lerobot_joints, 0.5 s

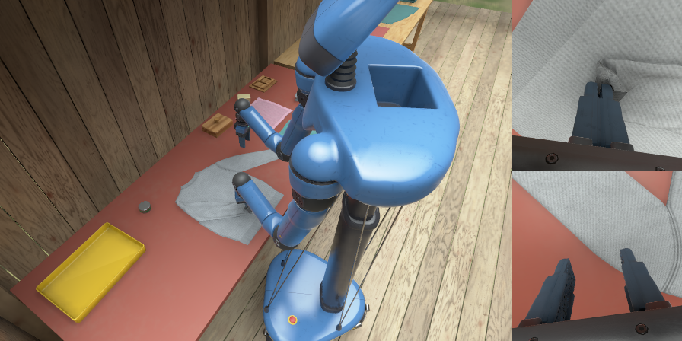R joints 43 12 98 0 -110 -28, 386 -504 913, 0 0 -100, 27 96 0, 49. L joints -52 10 85 10 -89 -28, 321 -154 831, -8 -19 -98, 98 15 -11, 3. Torso joints 748. Base. Camera 147 762 2055, 10 -68 -73, -99 -11 -3
{"right_j1.pos": 43.3, "right_j2.pos": 11.6, "right_j3.pos": 98.1, "right_j4.pos": 0.0, "right_j5.pos": -109.6, "right_j6.pos": -27.5, "right_grip.pos": 52, "left_j1.pos": -51.7, "left_j2.pos": 9.7, "left_j3.pos": 85.0, "left_j4.pos": 10.3, "left_j5.pos": -89.0, "left_j6.pos": -28.5, "left_grip.pos": 3, "t1.pos": 747.9, "forward.pos": 0.0, "left.pos": 0.0, "turn_left.pos": 0.0}

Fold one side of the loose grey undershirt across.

{"right_j1.pos": 43.3, "right_j2.pos": 11.6, "right_j3.pos": 98.1, "right_j4.pos": 0.0, "right_j5.pos": -109.6, "right_j6.pos": -27.5, "right_grip.pos": 52, "left_j1.pos": -51.5, "left_j2.pos": 10.1, "left_j3.pos": 83.5, "left_j4.pos": 11.8, "left_j5.pos": -88.3, "left_j6.pos": -29.2, "left_grip.pos": 14, "t1.pos": 747.9, "forward.pos": 0.0, "left.pos": 0.0, "turn_left.pos": 0.0}
